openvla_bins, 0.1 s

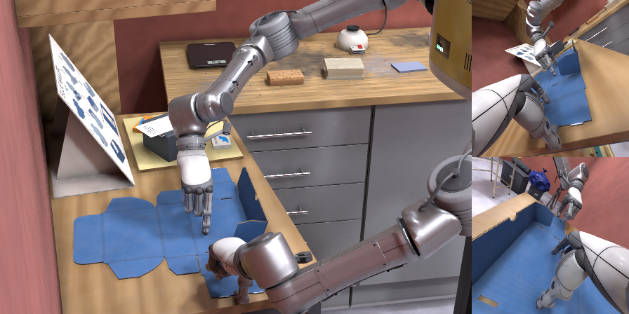R -74 130 1650, 0 88 47, 14 46 -88, 66, tips 9 -6 134, 16 106 135, 7 47 80, -11 44 71. L -12 244 1444, -14 73 67, 49 64 -59, 31, tips 14 -16 122, 17 -79 123, 7 -47 80, -11 -43 71. Base. Camera 911, -1 -88 -47

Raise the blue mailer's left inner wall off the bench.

128 128 128 128 128 128 125 128 128 128 128 128 128 128 128 128 128 128 128 128 126 128 128 128 128 40 128 127 128 128 128 128 128 128 128 128 128 128 128 128 128
